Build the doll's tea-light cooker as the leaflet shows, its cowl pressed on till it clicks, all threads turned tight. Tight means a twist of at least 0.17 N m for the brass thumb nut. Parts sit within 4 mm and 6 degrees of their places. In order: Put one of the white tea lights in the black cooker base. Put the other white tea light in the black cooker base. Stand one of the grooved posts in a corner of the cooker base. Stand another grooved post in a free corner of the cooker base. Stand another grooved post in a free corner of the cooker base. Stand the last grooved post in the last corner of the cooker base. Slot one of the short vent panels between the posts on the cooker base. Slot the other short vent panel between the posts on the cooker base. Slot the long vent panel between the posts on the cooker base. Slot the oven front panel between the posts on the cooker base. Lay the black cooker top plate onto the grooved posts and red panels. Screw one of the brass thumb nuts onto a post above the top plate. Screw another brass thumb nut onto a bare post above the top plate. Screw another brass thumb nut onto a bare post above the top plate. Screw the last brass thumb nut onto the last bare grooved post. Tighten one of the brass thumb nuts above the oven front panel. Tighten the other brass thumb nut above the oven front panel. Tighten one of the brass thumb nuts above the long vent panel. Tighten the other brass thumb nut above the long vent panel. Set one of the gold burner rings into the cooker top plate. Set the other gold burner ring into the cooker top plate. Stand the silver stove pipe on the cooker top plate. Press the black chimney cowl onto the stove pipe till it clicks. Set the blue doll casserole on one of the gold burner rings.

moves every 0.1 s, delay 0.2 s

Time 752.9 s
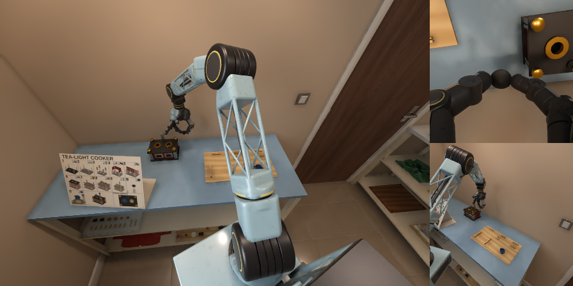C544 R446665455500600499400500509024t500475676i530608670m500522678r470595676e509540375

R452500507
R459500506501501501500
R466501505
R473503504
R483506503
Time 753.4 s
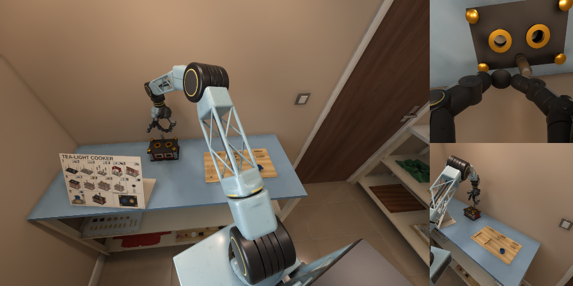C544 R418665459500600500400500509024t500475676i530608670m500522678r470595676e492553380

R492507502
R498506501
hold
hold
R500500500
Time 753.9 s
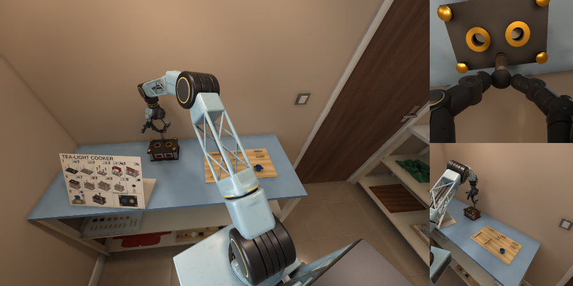C544 R410668461499600500400499510024t500475676i530608670m500522678r470595676e486559381

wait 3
R500501499499500500500
R500503500498500499500
R500504502
R500505502
R501504500
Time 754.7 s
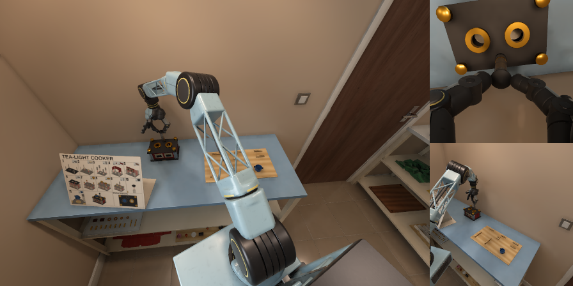C544 R410668461499600499400499510024t500475676i530608670m500522678r470595676e485560382

R500503499
R500502499
R500502500
R500502500
R500502500
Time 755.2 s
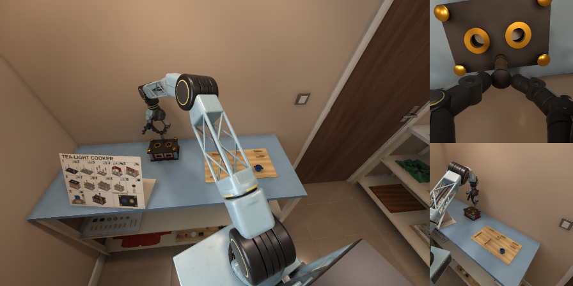C544 R410671461500600498400500510024t500475676i530608670m500522678r470595676e485562383

hold
hold
Rt500512496i500501499m500483494r500503499
Rt500519492i500502498m500472488r500504498
R500502500t500523490i500501499m500466484r500502499
R500503500t500523490i500496502m500466484r500499500
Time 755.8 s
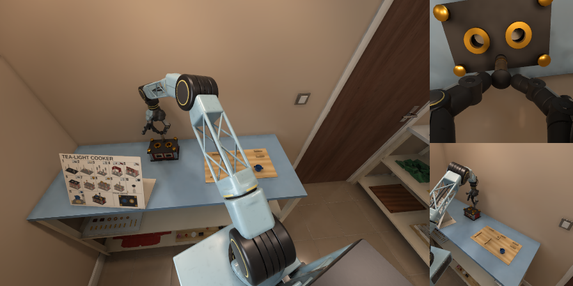C544 R410671461500600499400500510024t500475676i530608670m500522678r470596676e485562383

R500504500i500493504r500497501
R500505500i500493504
R500506500t500522491i500494503
R500508500
R500509500i500496502r500499501
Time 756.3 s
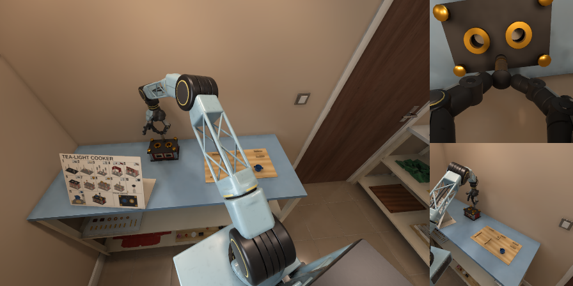C544 R410671461500600499400500510022t500476675i530603673m500522677r470596675e485562383

R500510500i500496502
R500511500
R500512500
R500513500
Ri500498500
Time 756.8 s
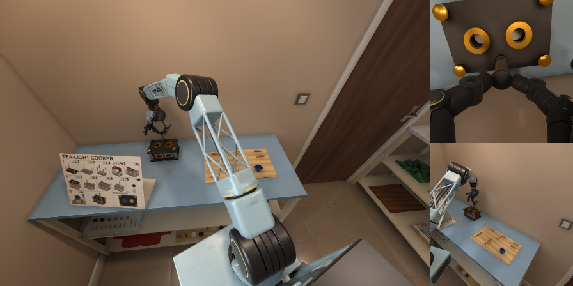C544 R410672461500600499400500510022t500476675i530597676m500522677r470595676e484562383

hold
hold
R500513500
R500514500
R500515500
hold
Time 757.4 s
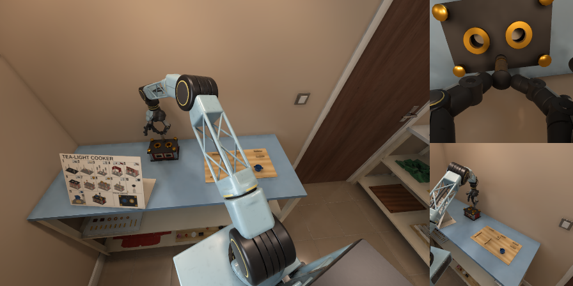C544 R410672462500600499400500510022t500476675i530594676m500522677r470594676e484563383

R499515500
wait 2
R500510500
R500505500
R500502500
R500500500
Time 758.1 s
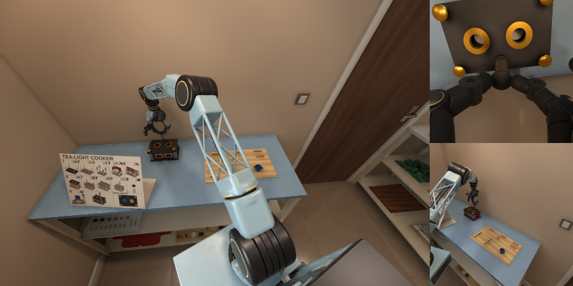C544 R410672461500600499400500510022t500476674i530594676m500522677r470594676e484563383

R500500500
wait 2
Rt500512496m500482493
Rt500501500m500499500
Rt500499500m500501500
R500500500
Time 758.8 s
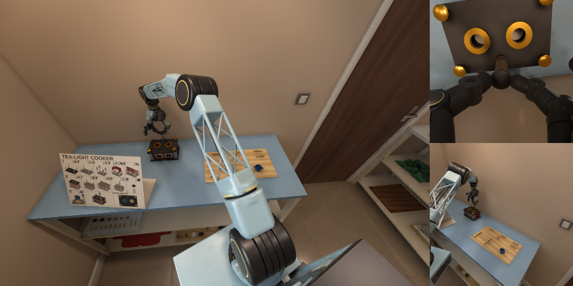C544 R410672461500600498400500510023t500475675i530594676m500522677r470594676e485562383

R500497500t500499500
R500493500t500499500i500502499m500501500r500502499
R500486500t500495500i500504498m500505500r500504498
R500483500t500494500i500516492m500506500r500516491
R500483500i500520489r500520489
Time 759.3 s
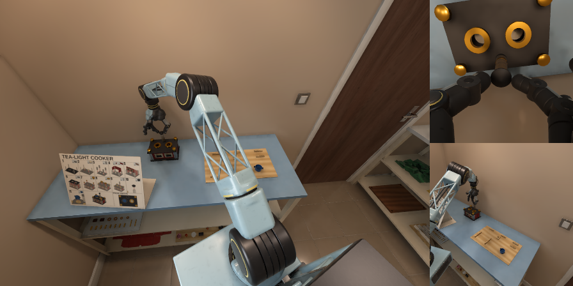C544 R410670461500600498400500510028t500473675i530595675m500524677r470595676e485562382

R500487500i500516490m500503501r500519488
R500492500t500499501i500514490r500514490
Ri500510492r500506495
Ri500507494r500508493
Rr500505496
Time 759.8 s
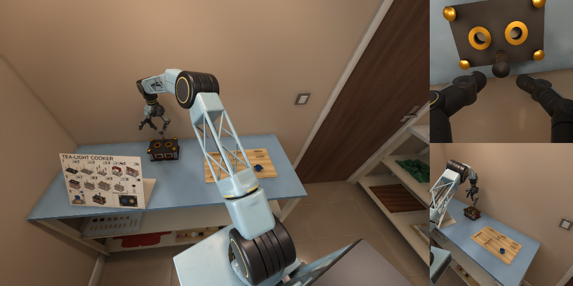C544 R410663461500600499400500510040t500468676i530620661m500531678r470618663e486559381

R501499499t500498500i500505496m500501500r500504497
R506495498500501500500t500495500i500503497m500505500
R514491496500502500500t500493500i500503497m500506500
R527491493500503500500
R539496489500505500500
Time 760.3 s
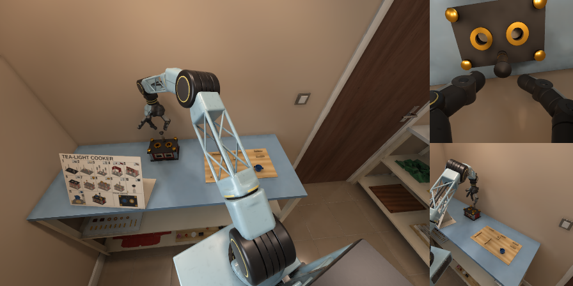C544 R412662460500600499401500511045t500465676i530623658m500533678r470624658e486558380

R550499486500508500500
R558500483500510500500
R564499481500511500500
R567499481499512500500
R567500481499513500500
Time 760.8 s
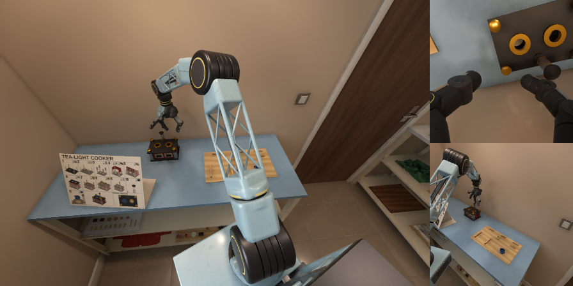C544 R435660454500600499403500523053t500461676i530624657m500537678r470624658e500543374

R567500481499513500500e535474479
R566500480499513499500e533476478
R567500480499514499500
R566500481500514499500
R567500481500515500500
